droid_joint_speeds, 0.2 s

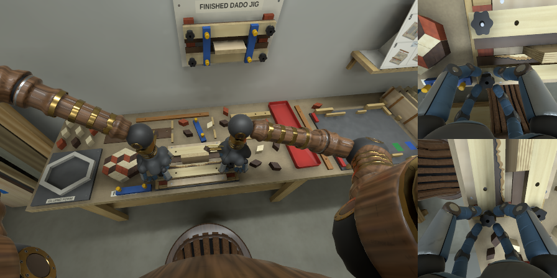R joints 59 59 -108 134 56 -99 127, 437 -154 55, 0 0 -100, 64 -77 0, 44, tips 0 -32 179, 32 0 179, 0 32 179, -32 0 179. L joints 37 103 -132 135 68 -52 -129, 440 166 55, 0 0 -100, 65 -76 0, 45, tips 0 32 179, 32 0 179, 0 -32 179, -32 0 179. Torso joints 443. Base. Camera 107 -10 785, 55 -7 -83, -13 -99 0

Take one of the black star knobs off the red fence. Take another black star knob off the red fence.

[0.19, -0.43, 0.11, 0.00, -0.25, -0.33, 1.51, 0.77, 0.000, 0.000, 0.000, 0.000, 0.000, 0.000, 0.000, 0.000, 0.000, 0.000, 0.000, 0.000, -0.22, 0.22, -0.24, 0.00, -0.03, 0.32, -1.64, 0.77, 0.000, 0.000, 0.000, 0.000, 0.000, 0.000, 0.000, 0.000, 0.000, 0.000, 0.000, 0.000, 0.009, 0.000, 0.000, 0.00]
